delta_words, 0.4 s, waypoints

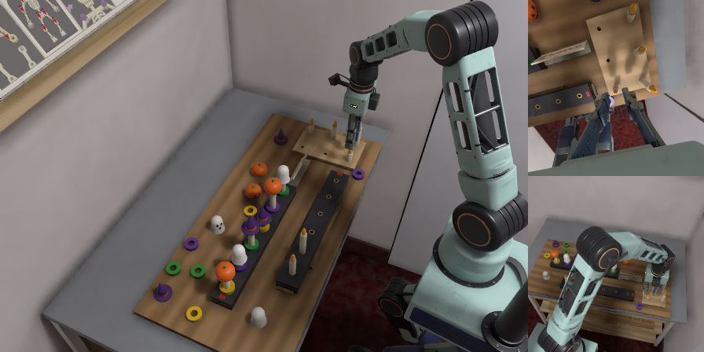R 240 915 999, 0 100 0, 42 0 91, 30. Base. Camera 1035, -1 73 68, 100 1 0

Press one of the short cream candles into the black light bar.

R right 1 down 23 near 1 tipaway 0 B499500500
